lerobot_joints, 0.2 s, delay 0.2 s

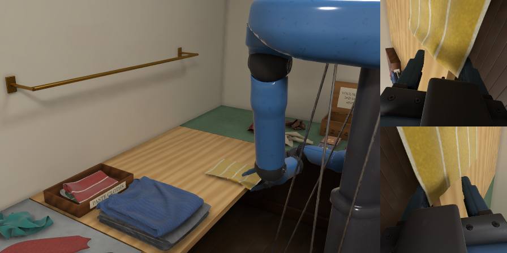R joints -1 4 73 51 -42 -158, 583 -91 23, 62 54 -57, 44 37 82, 60. L joints -49 10 66 -56 -82 11, 478 33 22, 63 53 -57, -44 -37 -82, 64. Torso joints 751. Base. Camera -786 715 769, 90 -29 -33, -30 -95 2
{"right_j1.pos": -0.8, "right_j2.pos": 4.0, "right_j3.pos": 73.4, "right_j4.pos": 51.5, "right_j5.pos": -42.3, "right_j6.pos": -158.1, "right_grip.pos": 64, "left_j1.pos": -49.3, "left_j2.pos": 9.7, "left_j3.pos": 66.2, "left_j4.pos": -55.9, "left_j5.pos": -81.5, "left_j6.pos": 11.5, "left_grip.pos": 68, "t1.pos": 751.2, "forward.pos": 0.0, "left.pos": 0.0, "turn_left.pos": 0.0}

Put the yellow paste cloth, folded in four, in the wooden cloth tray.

{"right_j1.pos": 0.0, "right_j2.pos": 3.0, "right_j3.pos": 73.5, "right_j4.pos": 52.3, "right_j5.pos": -42.0, "right_j6.pos": -159.4, "right_grip.pos": 0, "left_j1.pos": -50.6, "left_j2.pos": 10.1, "left_j3.pos": 64.8, "left_j4.pos": -55.8, "left_j5.pos": -82.1, "left_j6.pos": 13.0, "left_grip.pos": 0, "t1.pos": 751.2, "forward.pos": -0.2, "left.pos": 0.1, "turn_left.pos": 0.0}
